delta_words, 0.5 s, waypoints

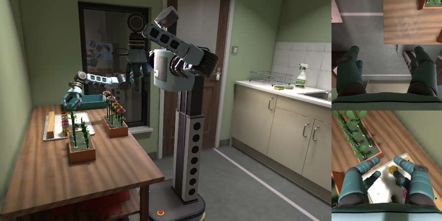R -561 395 1315, -7 70 -71, -100 0 9, 28, tips 19 -22 131, 19 22 131, -19 23 131, -19 -22 131. L -106 160 860, 0 100 0, -41 0 91, 112, tips 19 66 131, 19 -66 131, -19 -66 131, -19 66 131. Base. Camera 578, 1 29 96, 100 -3 0

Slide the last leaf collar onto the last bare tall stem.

R left 20 down 112 away 99 tipnear 5 close 1t500501500i500500500m500499500r500500500 L right 0 tipaway 0 B500500500
